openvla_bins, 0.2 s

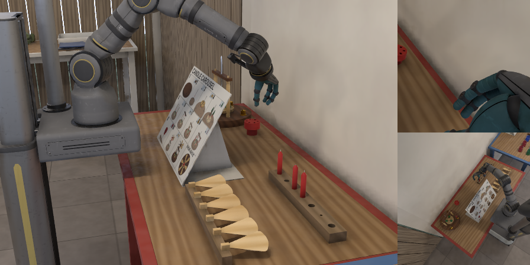R 187 -92 1352, -16 82 55, 80 -22 56, 26, tips 12 20 105, 20 59 106, 5 59 105. Base. Camera 594, -2 -94 -34

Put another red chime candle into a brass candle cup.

141 155 105 128 128 128 82 128 128 128 128 128 128 128 128 128 128 128 128
